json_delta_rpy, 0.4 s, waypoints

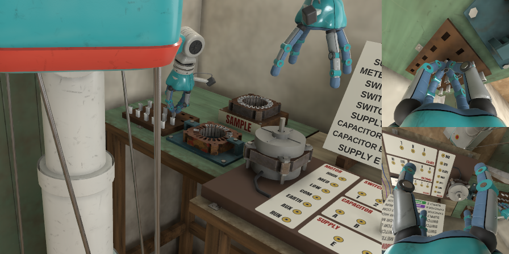R 419 -6 322, 0 0 -100, 0 100 0, 126, tips 0 -73 123, 72 0 123, 0 72 123, -72 0 123. L 314 523 49, -9 19 -98, 49 -85 -21, 10, tips 0 12 123, 8 0 123, 0 -12 123, -9 0 124. Base. Camera -24 -689 534, 28 87 -40, 96 -28 6

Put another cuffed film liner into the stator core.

{"left": {"position": {"x": 11.9, "y": -28.4, "z": 35.0}, "rotation": {"roll": -0.7, "pitch": 0.1, "yaw": 0.0}, "grip": 0.00, "thumb": {"thumb_x": 0.0, "thumb_y": -3.7, "thumb_z": -1.6}, "index": {"index_x": -5.4, "index_y": 0.0, "index_z": -2.8}, "middle": {"middle_x": 0.0, "middle_y": 5.7, "middle_z": -2.5}, "ring": {"ring_x": 7.5, "ring_y": 0.0, "ring_z": -3.2}}, "base": {"forward": 0.1, "left": 0.0, "turn_left": 0.0}}
